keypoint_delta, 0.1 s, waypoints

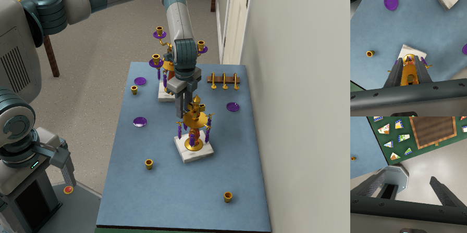R -258 641 383, 0 100 0, -50 0 -87, 128. L 33 904 926, 0 100 0, 65 0 76, 32. Base. Camera 1821, 0 71 71, 100 0 0

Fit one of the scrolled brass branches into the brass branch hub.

R500500500500500500500500500 L500494500 B500500500
